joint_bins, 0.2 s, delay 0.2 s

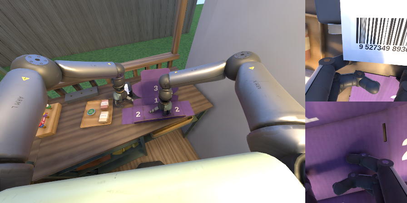R joints 91 25 -117 100 -67 -9 -99, 501 -143 6, 7 -8 -99, -12 -99 7, 63, tips 0 -102 128, 23 -7 134, 0 -21 98, -23 -9 131. L joints 95 14 -125 73 -66 11 -114, 601 164 26, 0 14 -99, 10 -99 -14, 58, tips 0 97 131, 23 7 135, 0 22 97, -23 7 135. Torso joints 759. Base. Head -7 53. Camera 126 -10 656, 60 -7 -80, -12 -99 0

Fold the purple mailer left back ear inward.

128 128 128 128 128 128 128 89 128 124 125 128 128 128 128 128 128 128 129 129 128 128 128 128 128 128 128 118 128 128 128 128 128 128 128 128 128 128 128 128 128 128 128 128 128 128
